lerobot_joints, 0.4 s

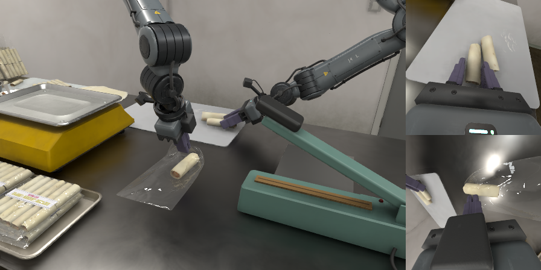R joints 72 -1 -112 47 -77 22 56, 437 -40 72, -43 4 -90, 89 -10 -43, 2. L joints 36 44 -119 109 8 -3 -157, 144 1 27, -1 -84 -55, -100 1 0, 38. Torso joints 618. Base. Camera 1076 210 433, -86 -27 -43, -30 95 1
{"right_j1.pos": 72.3, "right_j2.pos": -1.2, "right_j3.pos": -112.1, "right_j4.pos": 47.4, "right_j5.pos": -76.8, "right_j6.pos": 22.5, "right_j7.pos": 55.6, "right_grip.pos": 2, "left_j1.pos": 36.1, "left_j2.pos": 44.0, "left_j3.pos": -118.6, "left_j4.pos": 109.0, "left_j5.pos": 8.3, "left_j6.pos": -3.2, "left_j7.pos": -157.4, "left_grip.pos": 41, "t1.pos": 617.6, "forward.pos": 0.0, "left.pos": 0.0, "turn_left.pos": 0.0}

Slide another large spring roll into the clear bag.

{"right_j1.pos": 72.3, "right_j2.pos": -1.2, "right_j3.pos": -112.2, "right_j4.pos": 47.3, "right_j5.pos": -76.9, "right_j6.pos": 22.5, "right_j7.pos": 55.6, "right_grip.pos": 0, "left_j1.pos": 36.1, "left_j2.pos": 44.0, "left_j3.pos": -118.6, "left_j4.pos": 109.0, "left_j5.pos": 8.2, "left_j6.pos": -3.1, "left_j7.pos": -157.4, "left_grip.pos": 33, "t1.pos": 617.6, "forward.pos": 0.0, "left.pos": 0.0, "turn_left.pos": 0.0}
